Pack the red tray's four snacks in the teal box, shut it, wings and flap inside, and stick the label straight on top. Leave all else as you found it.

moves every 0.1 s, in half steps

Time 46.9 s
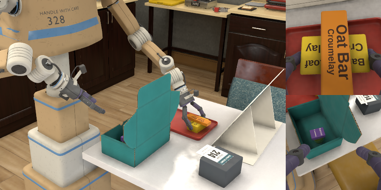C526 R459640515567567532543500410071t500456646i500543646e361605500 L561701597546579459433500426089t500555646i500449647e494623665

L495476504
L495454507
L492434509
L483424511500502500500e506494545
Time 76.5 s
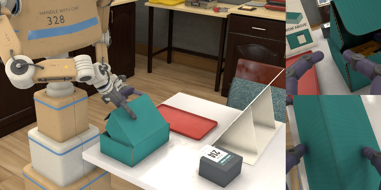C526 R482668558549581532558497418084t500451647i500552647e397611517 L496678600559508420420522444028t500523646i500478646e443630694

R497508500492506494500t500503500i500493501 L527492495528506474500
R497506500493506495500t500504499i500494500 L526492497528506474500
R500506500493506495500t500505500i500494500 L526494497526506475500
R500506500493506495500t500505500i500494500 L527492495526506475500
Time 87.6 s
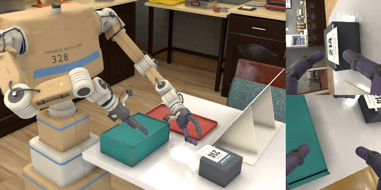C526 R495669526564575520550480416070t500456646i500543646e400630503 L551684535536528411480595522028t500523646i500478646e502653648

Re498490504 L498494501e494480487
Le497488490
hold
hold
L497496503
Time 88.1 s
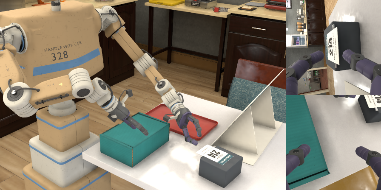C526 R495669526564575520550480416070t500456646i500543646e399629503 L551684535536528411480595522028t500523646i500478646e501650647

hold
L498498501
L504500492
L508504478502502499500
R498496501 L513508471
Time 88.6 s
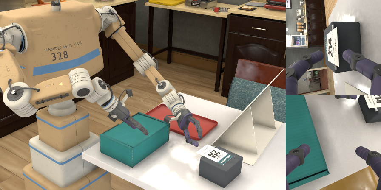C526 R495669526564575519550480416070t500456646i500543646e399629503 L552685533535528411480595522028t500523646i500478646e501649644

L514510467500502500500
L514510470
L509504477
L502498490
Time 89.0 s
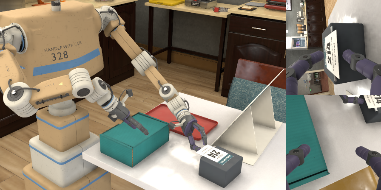C526 R495669526564575520550480416070t500456646i500543646e399629503 L555688526534528410480595522028t500523646i500478646e499641628

hold
hold
Lt500496500i500504500
Li500505500
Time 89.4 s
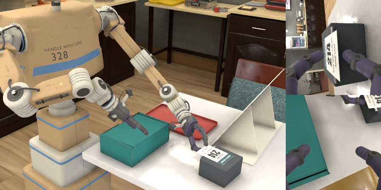C526 R495669526564575520550480416070t500456646i500543646e399629503 L556688525535528411480595522027t500522646i500478646e498639626

Lt500496500
Lt500496500i500505500
Lt500496500i500505500
Lt500496500i500505500
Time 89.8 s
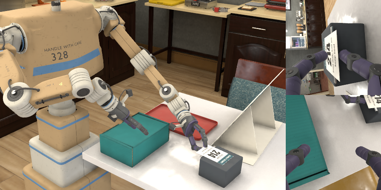C526 R495669526564575520550480416070t500456646i500543646e399629503 L556688525535528411480595523015t500516646i500484647e498639626

L494494505t500496500i500505500
Lt500496500i500505500
Lt500496500i500505500
Lt500496500i500505500
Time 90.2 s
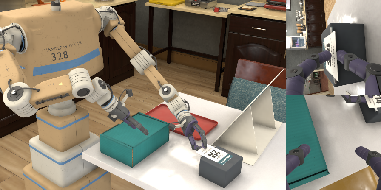C526 R495669526564575520550480416070t500456646i500543646e399629503 L555688525535528411480595523004t500511646i500490647e498639626

Lt500496500i500505500
Lt500496500i500505500
Lt500498500i500501499
Lt500493497i500512494
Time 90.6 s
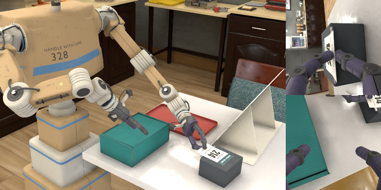C526 R495669526564575520550480416070t500456646i500543646e399629503 L555688525535528411480595523000t500508646i500493647e498639626

Lt500486492i500523487
Lt500480488i500531480
hold
Lt500480489
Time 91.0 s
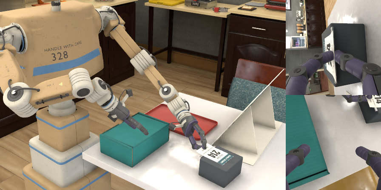C526 R495669526564575520550480416070t500456646i500543646e399629503 L556688525535528411480595523000t500506645i500495646e498639626

Li500530481
hold
hold
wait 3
L495494507
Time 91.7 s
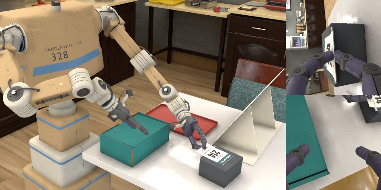C526 R495669526564575520550480416070t500456646i500543646e399629503 L556688525535528411480595522000t500506645i500495646e498639626

L494478508
L492456509
L489438512
L489428512
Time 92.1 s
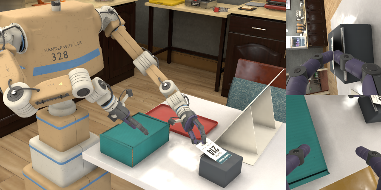C526 R495669526564575520550480416070t500456646i500543646e399629503 L555681526535529411480595523000t500506645i500495646e501644635

L483430511
L473436515
L451448525499500498500
L427462534497498497500
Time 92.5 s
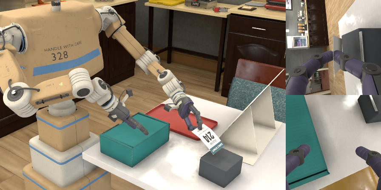C526 R495669526564575520550480416070t500456646i500543646e399629503 L550669529535529411480595523000t500506645i500495646e504647646

L411478540496496498500
L404488541496496498500
L402492542496496495500e467538545
L404494541496496495500e465534537
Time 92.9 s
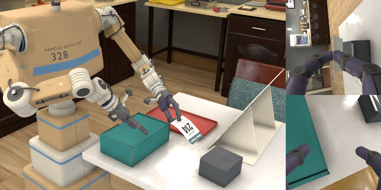C526 R495669526564575520550480416070t500456646i500543646e399629503 L529665538538526412482596521000t500506645i500495646e498656658

L404494541496496498500e457534530
L404494541496494498500e449534524
L404494541497494497500
L405498539497496497500
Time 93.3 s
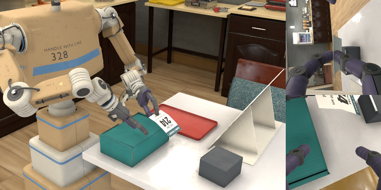C526 R495669526564575520550480416070t500456646i500543646e399629503 L511664546541524412482597518000t500506645i500495646e488663664

L414502535
L422506534499496498500
L426508530500496500500
L432510528501498502500
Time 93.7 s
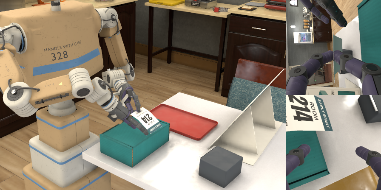C526 R495669526564575520550480416070t500456646i500543646e399629503 L494665554542524413482597518000t500506645i500495646e473669667

L442510524
L454508520501498502500
L473502512
hold
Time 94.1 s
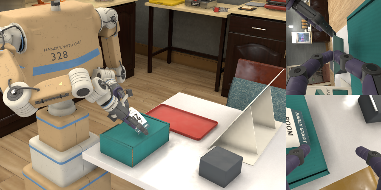C526 R495669526564575520550480416070t500456646i500543646e400629503 L482667558543526413480596519000t500506645i500495646e463671669

hold
L500498500
hold
R497498503 L498498501e512496498
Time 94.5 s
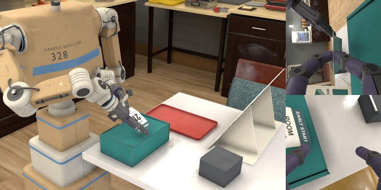C526 R495669526564575520550480416070t500456646i500543646e400629503 L482667558543526413480596519000t500506645i500495646e463671669

Re500496503 Le514488501
Re498492504 L498500501e509482505
Re497488505 Le508476509
R498500501e495484507 Le508470509
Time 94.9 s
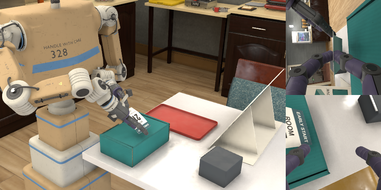C526 R495669526564575520550480416070t500456646i500543646e399628504 L482667558543525413480596518000t500506645i500495646e465668669

Re494482508 Le509462511
Re495480509 Le508460509
Re495478509 Le506458508
Re495476509 Le505458506
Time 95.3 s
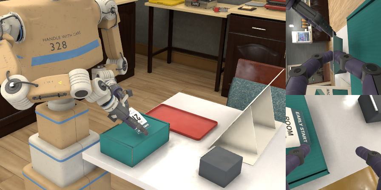C526 R495669526563575520550480416070t500456646i500543646e397623506 L482667558543525413480596518000t500506645i500495646e466659671

Re495476509 Le504458505
Re496476511 Le503458503
Re498476510 Le501460502
Re499478508 L497496503e501466502
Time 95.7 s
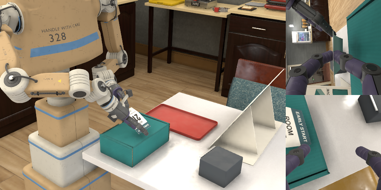C526 R495669526564575520550480416070t500456646i500543646e396618507 L482667558543525413481596518000t500506645i500495646e466651672

R497496503e499482508 Le500472500
Re501486507 Le502478499
hold
R500496503
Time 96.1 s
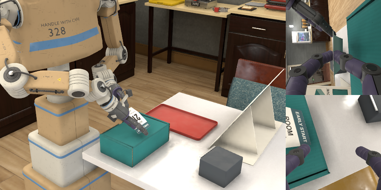C526 R495669526564575520550480416070t500456646i500543646e396615509 L482667558543525413480596519000t500506645i500495646e465646672

hold
hold
hold
L500498503
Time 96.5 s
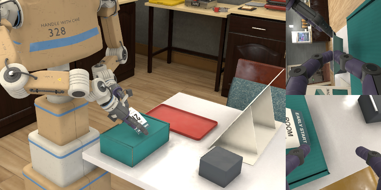C526 R495669526564575520550480416070t500456646i500543646e396615509 L482667558543525413480596519000t500506645i500495646e465646672

L498514507
R498498504 L496530511501500502500
R503504516 L495526509505500506500
R510510534 L497516505509500511500
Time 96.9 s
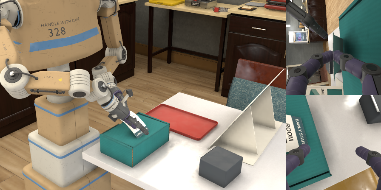C526 R496670528564575520550480416070t500456646i500543646e396616509 L482673559542529414478595521000t500506645i500495646e465646673

R517516548 L498512504510500512500
R519522557 L498510504510500512500
R513528544 L497508503509500511500
R506532526 L497508503509500511500
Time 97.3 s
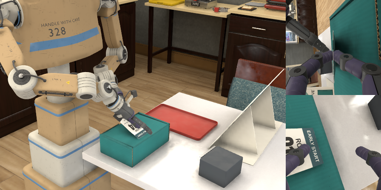C526 R499675537563575520550480416070t500456646i500543646e400619515 L481675560540537416470592527000t500506645i500495646e465646673

R500530513 L496506501509500511500
R497526503 L498506501508500509500
R498522501 L498502501505500506500
R498520501 Lt500485491i500523487
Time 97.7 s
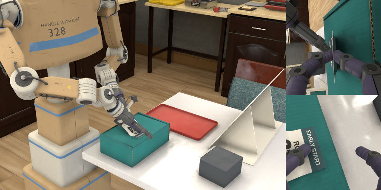C526 R499681539564574520550480416069t500457646i500543646e400621518 L481677560537545419464588532000t500506645i500495646e466646673

R497516500 L498498501t500495497i500508496
Lt500501500i500499500
Lt500503500i500497500
Lt500505500i500495500
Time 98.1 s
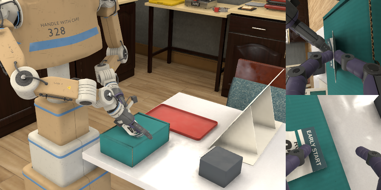C526 R499681539564574522550482415068t500458646i500543646e400621518 L481677560537545419464588532000t500508645i500493646e466646673

Lt500509500i500491500
Rt500498501 Lt500509501i500493501
Lt500508501
Lt500505501
